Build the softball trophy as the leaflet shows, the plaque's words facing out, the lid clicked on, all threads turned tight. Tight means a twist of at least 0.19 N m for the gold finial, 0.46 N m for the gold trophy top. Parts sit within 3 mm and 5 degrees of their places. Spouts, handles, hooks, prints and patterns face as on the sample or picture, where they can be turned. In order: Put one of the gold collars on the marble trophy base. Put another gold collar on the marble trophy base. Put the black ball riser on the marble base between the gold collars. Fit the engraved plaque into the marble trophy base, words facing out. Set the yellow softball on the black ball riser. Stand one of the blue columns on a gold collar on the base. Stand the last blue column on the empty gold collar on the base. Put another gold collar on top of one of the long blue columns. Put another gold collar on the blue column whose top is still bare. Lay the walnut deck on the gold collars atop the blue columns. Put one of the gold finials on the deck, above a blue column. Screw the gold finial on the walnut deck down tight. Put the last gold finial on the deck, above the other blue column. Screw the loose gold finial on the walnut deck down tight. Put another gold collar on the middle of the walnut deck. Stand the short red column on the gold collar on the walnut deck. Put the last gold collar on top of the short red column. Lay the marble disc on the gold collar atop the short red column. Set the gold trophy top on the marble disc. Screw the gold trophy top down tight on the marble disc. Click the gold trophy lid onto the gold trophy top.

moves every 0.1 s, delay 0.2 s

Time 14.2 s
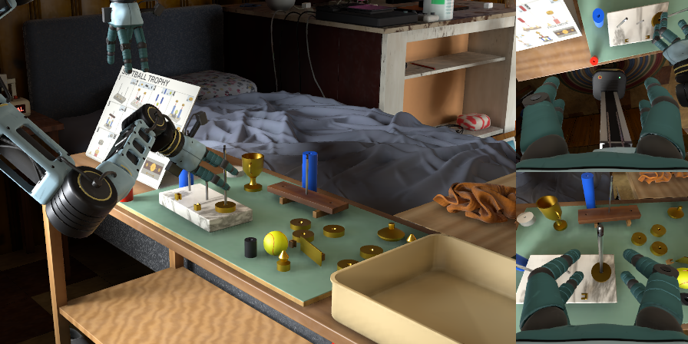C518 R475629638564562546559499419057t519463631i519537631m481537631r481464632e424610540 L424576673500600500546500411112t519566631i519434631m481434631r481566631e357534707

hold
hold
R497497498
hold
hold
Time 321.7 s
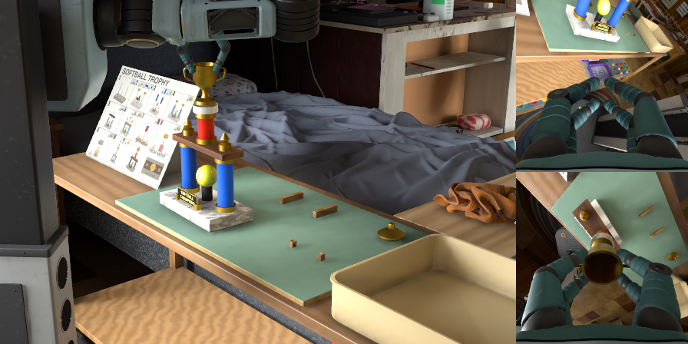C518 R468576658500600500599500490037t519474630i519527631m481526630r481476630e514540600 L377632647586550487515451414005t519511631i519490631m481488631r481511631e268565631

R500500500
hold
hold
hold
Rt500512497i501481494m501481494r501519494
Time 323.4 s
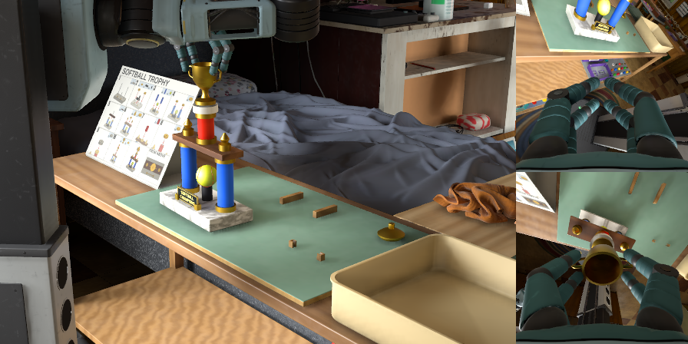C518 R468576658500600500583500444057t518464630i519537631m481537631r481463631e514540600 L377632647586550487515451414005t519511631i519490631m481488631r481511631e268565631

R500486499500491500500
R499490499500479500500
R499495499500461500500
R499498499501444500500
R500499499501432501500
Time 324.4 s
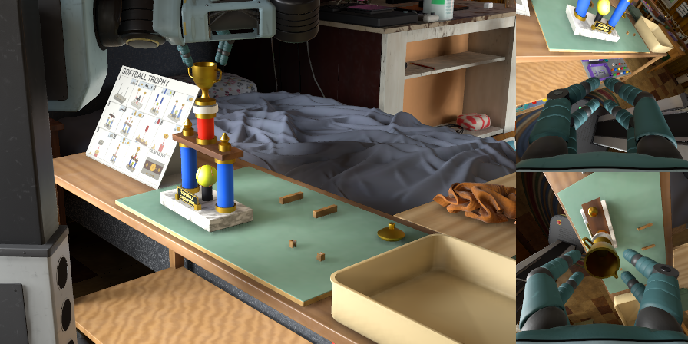C518 R469572658499600500592501539057t518464630i519537631m481537631r481463631e514540601 L377632647586550487515451414005t519511631i519490631m481488631r481511631e268565631

R499499498501422500500
R500500498500422500500
R500500499500423500500
R500500499500423500500
R500499499501423500500
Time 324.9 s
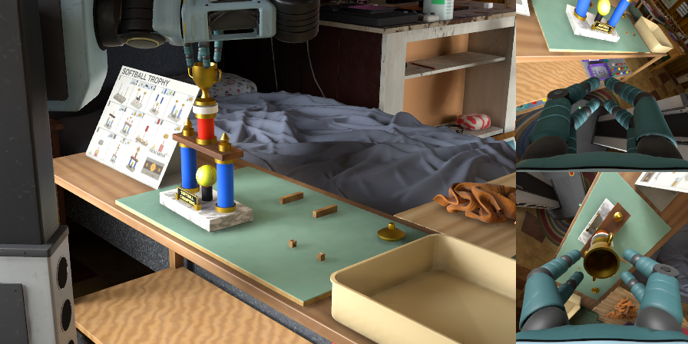C518 R468572658499600500515500599057t518464630i519537631m481537631r481463631e514540601 L377632647586550487515451414005t519511631i519490631m481488631r481511631e268565631

R500499499501422500500
R499499499501422500500
R499500499501422500500
R499500499501423500500
R500500499501423500500
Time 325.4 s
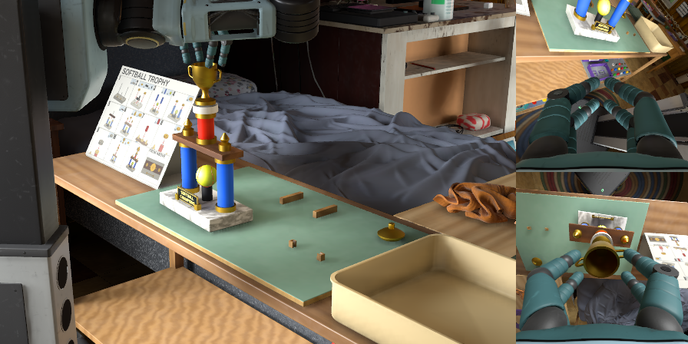C518 R469572658499600500424499565057t518464630i519537631m481537631r481463631e514540601 L377632647586550487515451414005t519511631i519490631m481488631r481511631e268565631

R500500499501423500500
R500500499501423500500
R499499499501422500500
R499499499501422499500
R499499498501422499500
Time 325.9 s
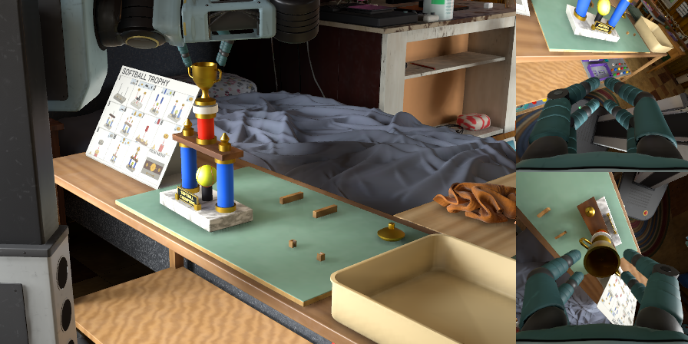C518 R469572658498600500404498471057t518464630i519537631m481537631r481463631e514540601 L377632647586550487515451414005t519511631i519490631m481488631r481511631e268565631

R500500498501425499500
R500500498500436500500
R500501499500450500500
R500507499500468500500
R500513499
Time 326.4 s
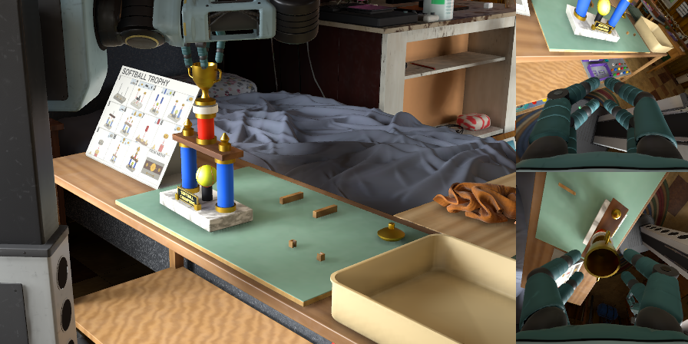C518 R468572658499600500469499405057t518464630i519537631m481537631r481463631e514541602 L377632647586550487515451414005t519511631i519490631m481488631r481511631e268565631

R500513499
hold
hold
hold
hold
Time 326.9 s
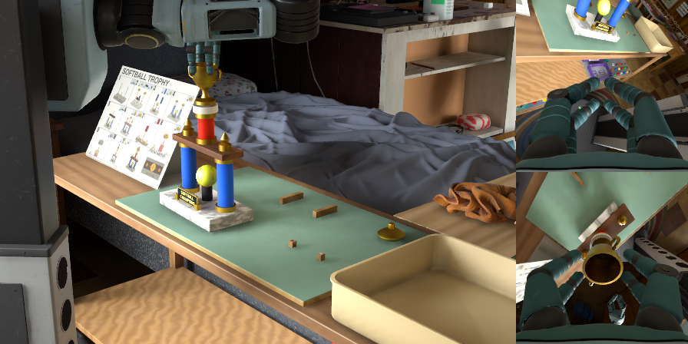C518 R469576658499600499490499401057t518464630i519537631m481537631r481463631e514540601 L377632647586550487515451414005t519511631i519490631m481488631r481511631e268565631

Rt500505500i500495500m500495500r500505500
hold
Ri500495500m500495500r500505500
Rt500504500i500495500m500495500r500505500
Rt500504500i500495500m500495500r500505500
Rt500504500i500495500m500495500r500505500
Rt500504500i500499500m500495500r500505500
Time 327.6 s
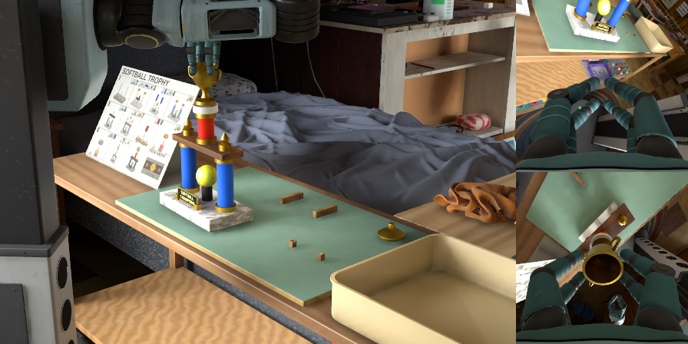C518 R469576658499600499489499401046t518469631i519532631m481532631r481469631e514540600 L377632647586550487515451414005t519511631i519490631m481488631r481511631e268565631

R499500499t500499500m500501500r500505500
Rt500505499i500490498m500491498r500509498
Rt500512497i500479494m500481495r500518495
R499500498500504500500t500517495i500471490m500472491r500525491
R499499499500522500500r500525491
R499499499500544500500i500474491m500476492
R500499499500562500500
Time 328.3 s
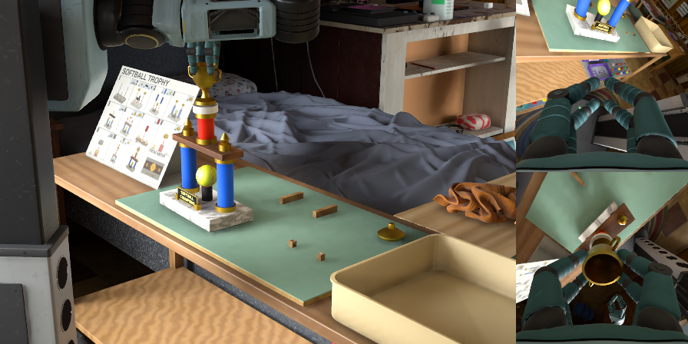C518 R469576658499600499489499401037t518474630i519527631m481527631r481474631e514540600 L377632647586550487515451414005t519511631i519490631m481488631r481511631e268565631

R500499499500571500500
R499499499499575500500
R499499499499576500500
R499499499499576500500
R499499499499576500500
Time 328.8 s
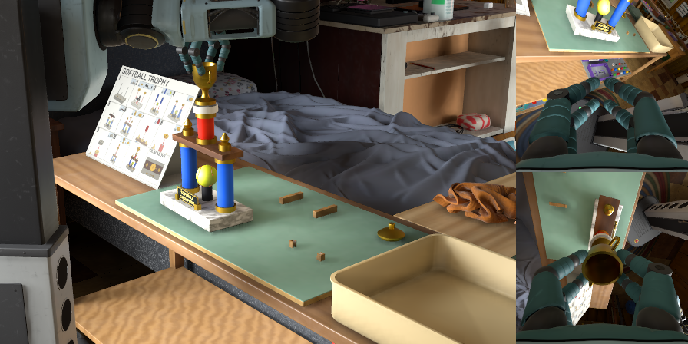C518 R469576658499600500426499432037t519474630i519527631m481526631r481474631e514540600 L377632647586550487515451414005t519511631i519490631m481488631r481511631e268565631

R499499499499577500500
R499499499499577500500
R499499499499577500500
R499499500500577500500
R499499500500577500500
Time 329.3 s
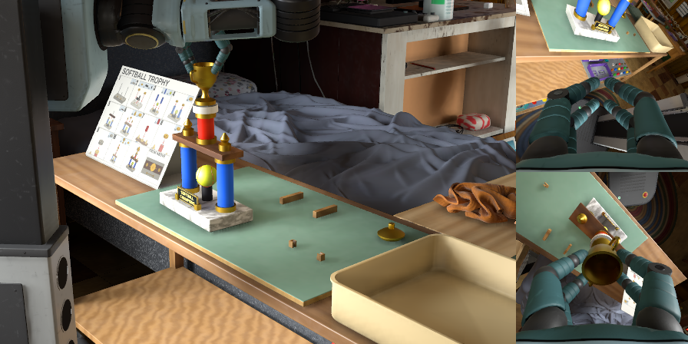C518 R469576658499600500403499525037t519474630i519527631m481526631r481474631e514540600 L377632647586550487515451414005t519511631i519490631m481488631r481511631e268565631

R499499500500577500500
R499499500499577500500
R499499500499576500500
R499499500499576500500
R499499500500576500500
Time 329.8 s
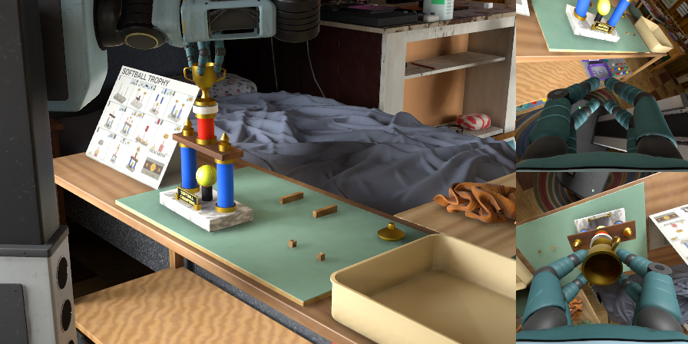C518 R469576658499600500469500595036t519474630i519527631m481526631r481474631e514540600 L377632647586550487515451414005t519511631i519490631m481488631r481511631e268565631

R499499500500577500500
R499499500500577500500
R499499500500577500500
R499499500500577500500
R499499500500577500500
